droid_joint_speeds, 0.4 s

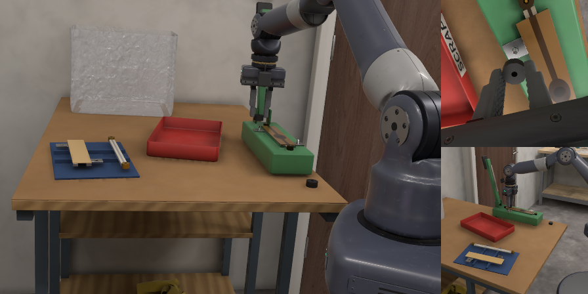R joints 50 58 46 0 76 -162, 457 -468 112, 0 -1 -100, -93 -38 0, 25. Torso joints 471. Base. Camera 93 932 402, 30 -92 -26, -94 -33 8

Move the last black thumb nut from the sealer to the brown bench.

[-0.27, -0.47, 0.85, -0.01, -0.38, 1.25, 1.00, 0.000, 0.000, 0.000, 0.000]
